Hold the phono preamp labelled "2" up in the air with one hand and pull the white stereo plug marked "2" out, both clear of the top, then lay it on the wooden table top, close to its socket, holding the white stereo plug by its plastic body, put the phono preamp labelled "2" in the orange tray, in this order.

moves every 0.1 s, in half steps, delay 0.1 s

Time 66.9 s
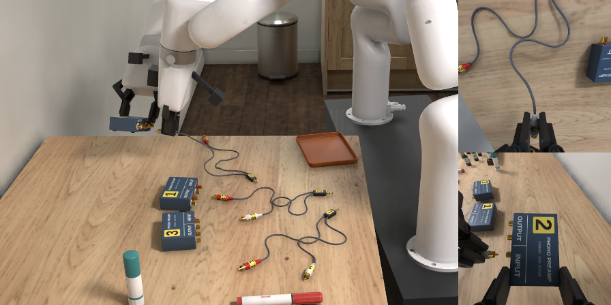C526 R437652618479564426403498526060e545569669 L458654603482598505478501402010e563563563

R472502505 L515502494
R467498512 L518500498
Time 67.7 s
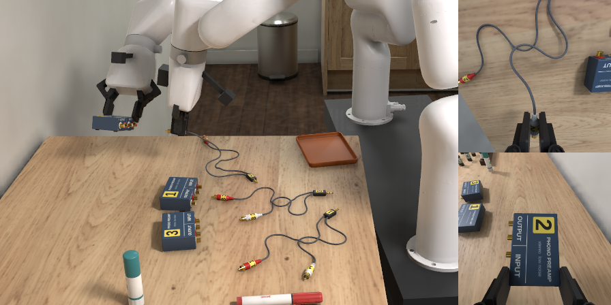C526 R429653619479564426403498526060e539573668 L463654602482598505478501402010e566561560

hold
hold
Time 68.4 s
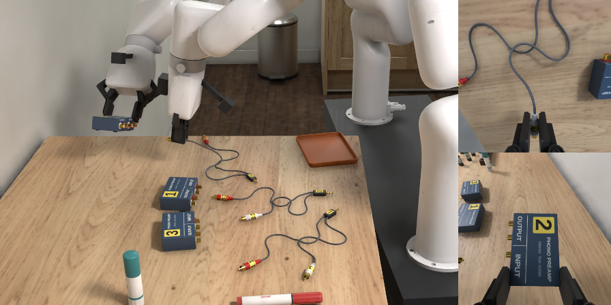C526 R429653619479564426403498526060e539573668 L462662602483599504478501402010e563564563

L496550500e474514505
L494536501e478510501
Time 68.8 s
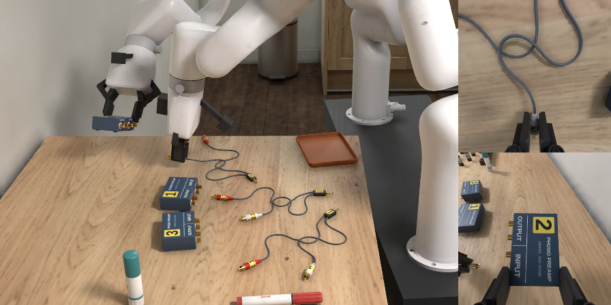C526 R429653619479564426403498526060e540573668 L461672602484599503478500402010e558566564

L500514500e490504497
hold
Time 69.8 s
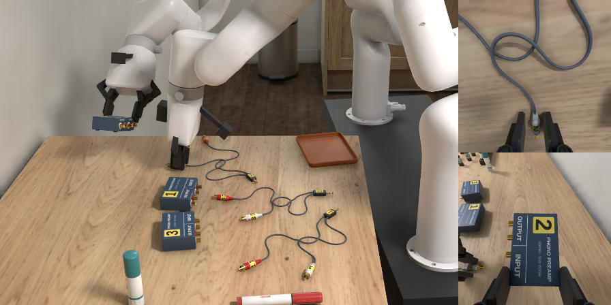C526 R429653619479564426403498526060e539573668 L461674602485599503478500402026e557567564

L500492500
L500478500
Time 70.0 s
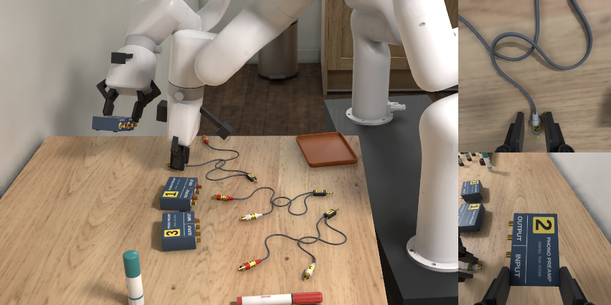C526 R429653619479564426403498526060e539573668 L461674602485599503478500402026e557566564

L500472500e504488481
Le488490465
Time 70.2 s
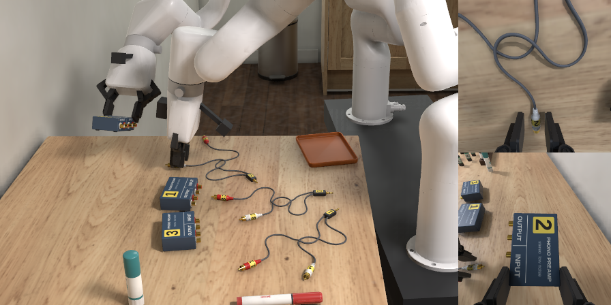C526 R429653619479564426403498526060e539573668 L461671602485599503479500402026e558565562

Le476492457
Le474496455
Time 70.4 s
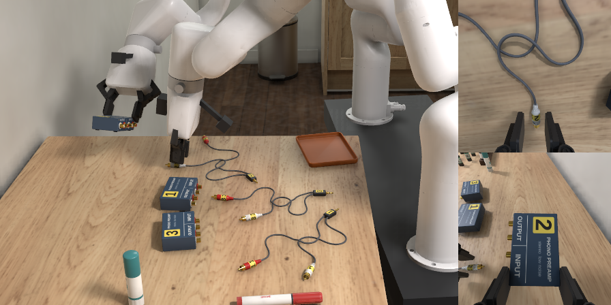C526 R429653619479564426403498526060e540573668 L461671602485599503479499402026e555565558

Le474496453
Le472500453
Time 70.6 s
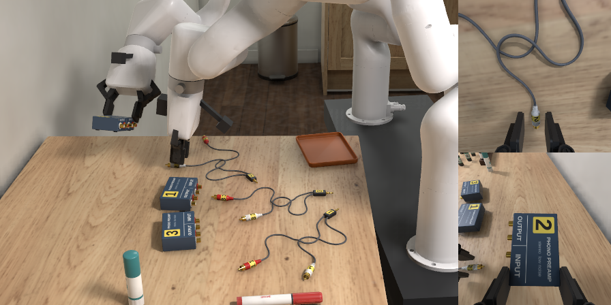C526 R429653619479564426403498526060e540573668 L461670602484599503478499402026e553564553

Le472502453
Le472506453
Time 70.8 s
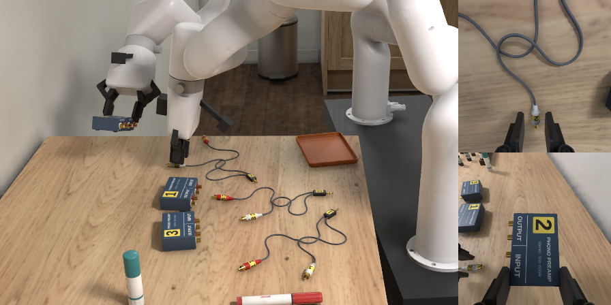C526 R429653619479564426403498526060e540573668 L461670602484599503479499402026e550564548

Le470508449
Le467512448
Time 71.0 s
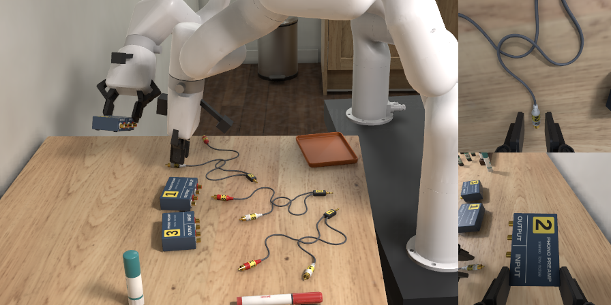C526 R429653619479564426403498526060e540573668 L461670602484599503479499402026e547565543

Le467516446
Le463522442
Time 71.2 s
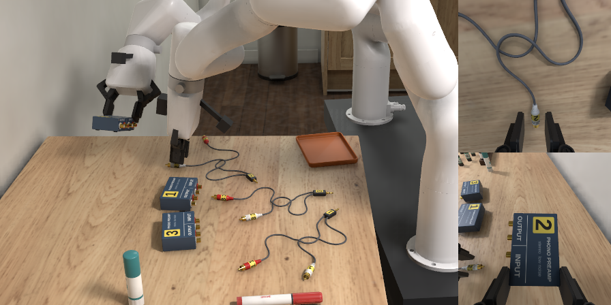C526 R429653619479564426403498526060e540573668 L461670602484599503479499402026e544567538

Le460530438
Le458538435
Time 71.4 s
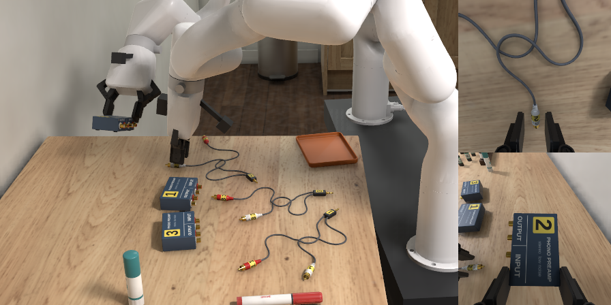C526 R429653619479564426403498526060e540573668 L461670602484599503478499402026e540569532

Le455548433
Le453558433
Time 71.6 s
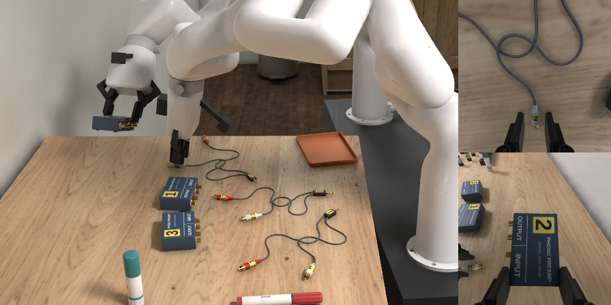C526 R429653619479564426403498526060e540573668 L461670602484599503478500402026e536574524

L500498502500500500540e456564437
L500464498500500500540e480538454
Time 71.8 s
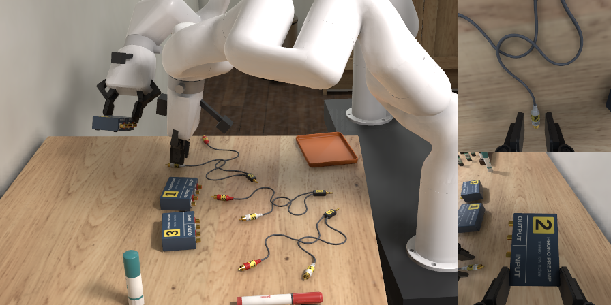C526 R429653619479564426403498526060e540573668 L461670602484599503478500402026e531580517

L501424492500500500540e511496474
L501400478500500500540e532470480
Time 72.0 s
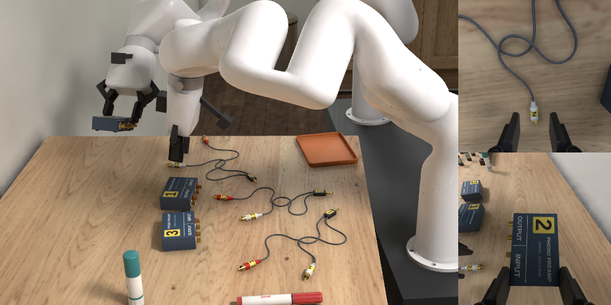C526 R429653619479564426403498526060e539573668 L461663601483599504479500402055e532581514

L507408459500500498534
L506424433
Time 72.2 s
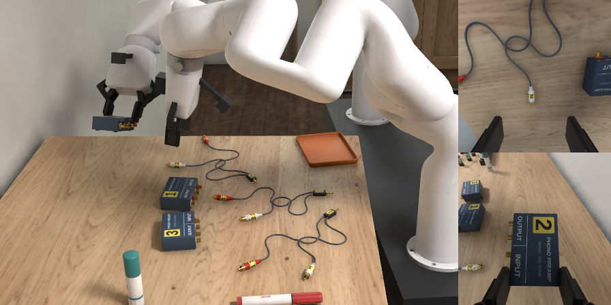C526 R429653619479564426403498526060e539573668 L461653597483599504479500402088e536577511

L510440420
L511462406
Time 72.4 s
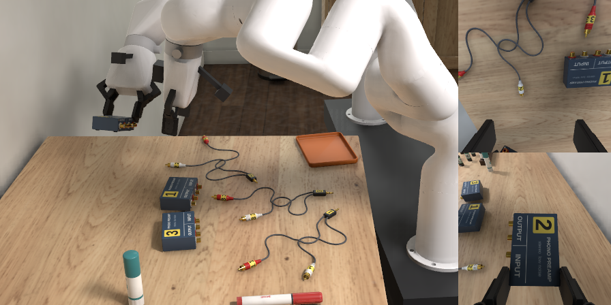C526 R429653619479564426403498526060e539573668 L462645586483599504479500402089e542574506

L509474396
L511486394e551500439
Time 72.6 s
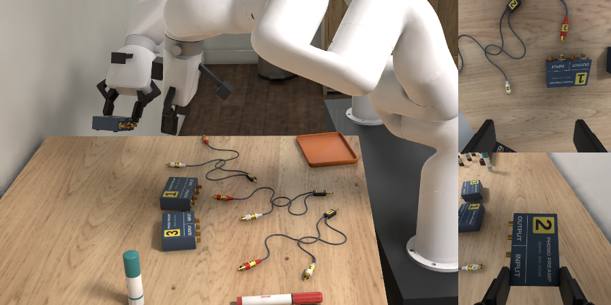C526 R429653619479564426403498526060e539573668 L463642575483599504479500402088e548572500

L511492396e547506442
L510498416
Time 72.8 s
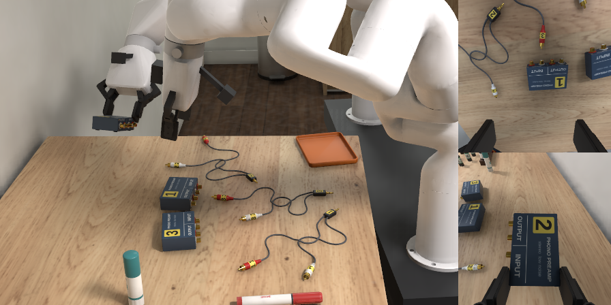C526 R429653619479564426403498526060e539573668 L464641567483599504479500402088e553573494

L507502445
L505502475
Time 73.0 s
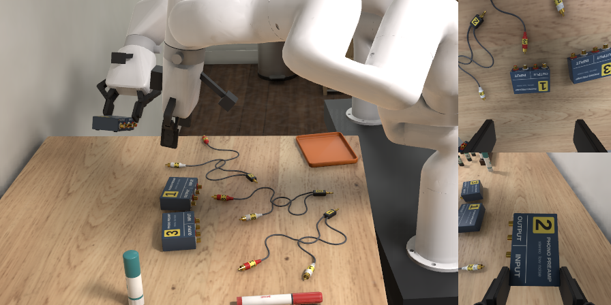C526 R429653619479564426403498526060e539573668 L465641561484599504479500402088e557574490

hold
hold
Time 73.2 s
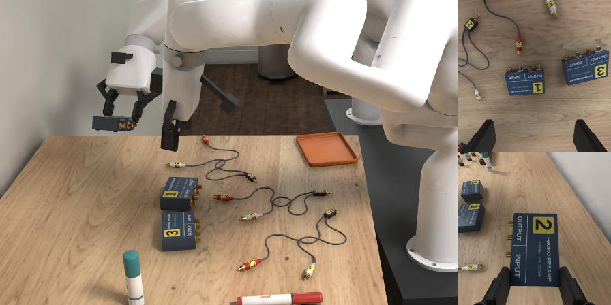C526 R429653619479564426403498526060e539573668 L465641559484599504479500402088e557574490

hold
hold
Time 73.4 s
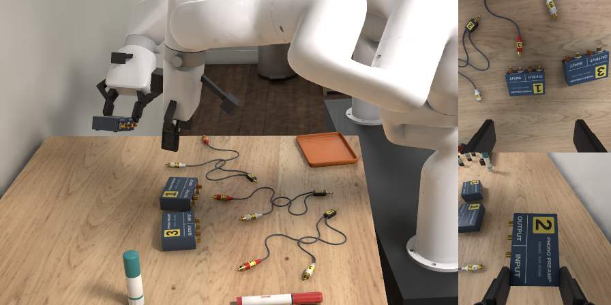C526 R429653619479564426403498526060e539573668 L465641560484599504479500402089e557574490

hold
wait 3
R514498502500498500500
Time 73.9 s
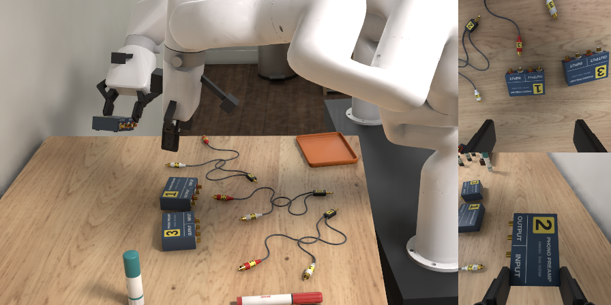C526 R429653619479564426403498526060e539573668 L465641560484599504479500402089e557574490

R532498502502496500500
R565496504506494499500 L500500502
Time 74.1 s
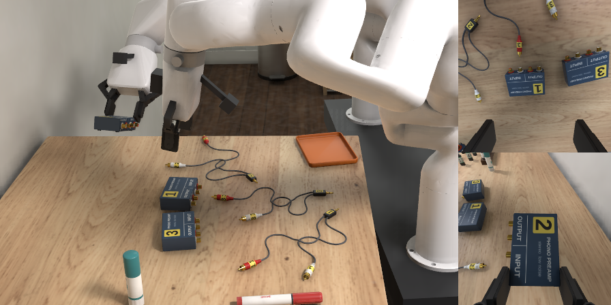C526 R432653619480565427403498524060e541572669 L465642560484599504479500402089e557574490

R591496503508492499500
R605496505508490499500
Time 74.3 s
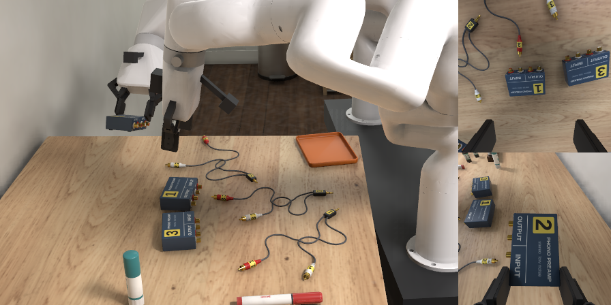C526 R441652620482567428402497522060e547567671 L465642560484599504479500402089e557574490

R607498505510488499500
R607500505510488497500
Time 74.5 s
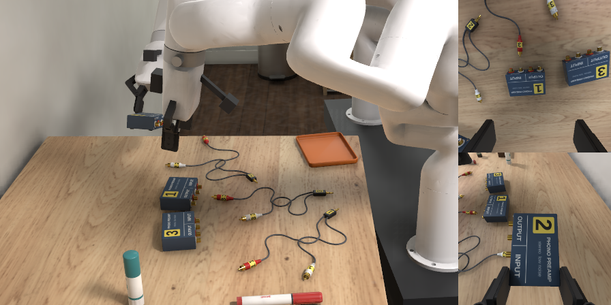C526 R452652620485569430402497518060e554561675 L465642560484599504479500402088e557574490

R607498503510488497500
R607500505510488497500
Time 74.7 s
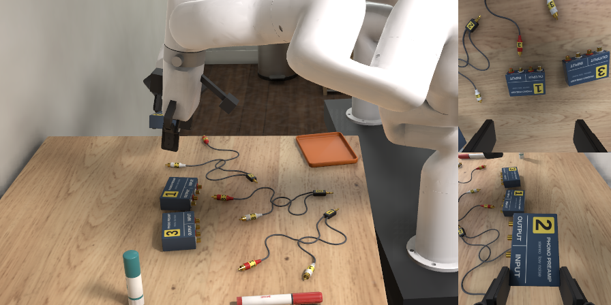C526 R463652621488572432401497514060e561558680 L465642560484599504479500402088e557574490

R609500505510488499500
R607502505510490499500
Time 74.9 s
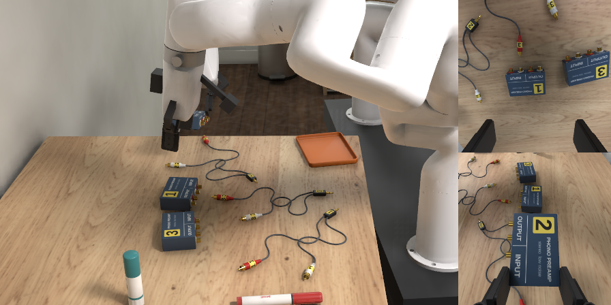C526 R474652622491574434401497510060e567555687 L465642560484599504479500402089e557574490

R609502505510490499500
R607502503510488497500
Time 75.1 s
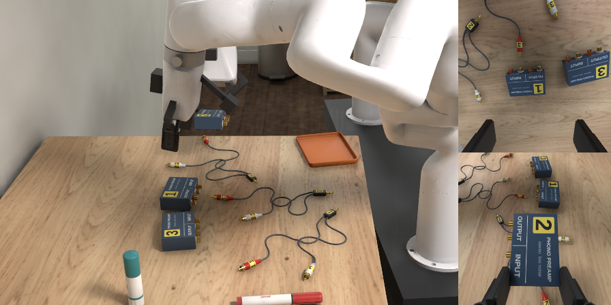C526 R486652622493577436400496506060e573553695 L465642560484599504479500402089e557574490

R607506505510488497500e544498575
R607506503510488499500
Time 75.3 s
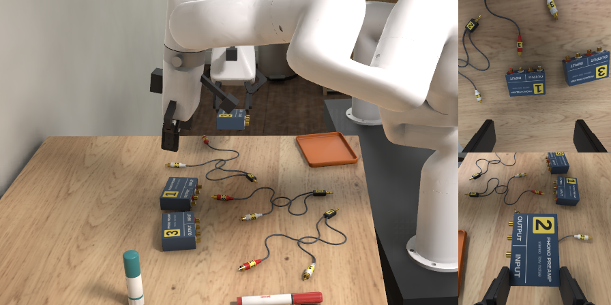C526 R500653623497580440400497501060e578553702 L465642560484599504479500402088e557574490

R605508505508490499500
R607510505508490499500
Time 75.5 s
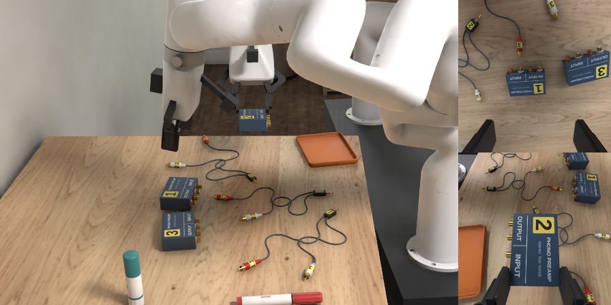C526 R508653623499581441400497498060e582553710 L465642560484599504479500402088e557574490

R605514505510490497500
R603518505510488497500
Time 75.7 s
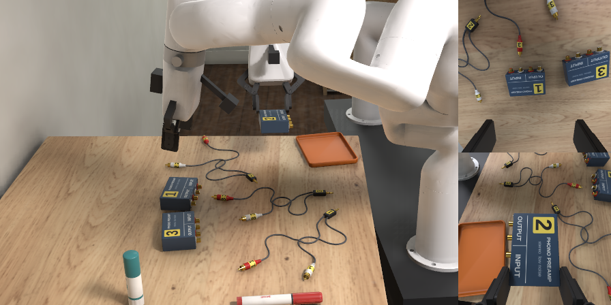C526 R519655624501583444400498495060e587555716 L465642560484599504479500402088e557574490

R601522504510488497500
R585524506508490499500
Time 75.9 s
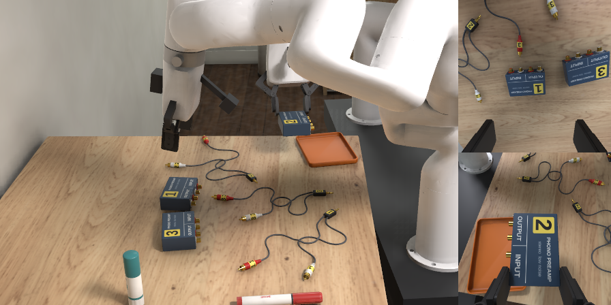C526 R530658625504585448400499491060e592556720 L465642560484599504479500402088e557574490

R565522502504492500500
R543518503502496498500
